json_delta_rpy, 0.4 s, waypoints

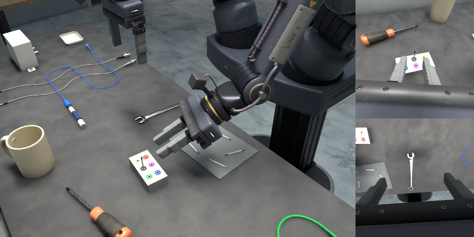R 512 -57 1004, 0 0 -100, 0 -100 0, 110. L 571 153 882, 78 -34 -53, -39 -92 0, 30. Camera 826 602 1358, -43 -65 -62, -81 59 -5

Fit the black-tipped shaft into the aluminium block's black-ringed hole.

{"right": {"position": {"x": 0.0, "y": 0.0, "z": -0.1}, "rotation": {"roll": 0.0, "pitch": -0.1, "yaw": 0.0}}, "left": {"position": {"x": -34.2, "y": 15.0, "z": 36.7}, "rotation": {"roll": 0.0, "pitch": 0.1, "yaw": -0.1}}}
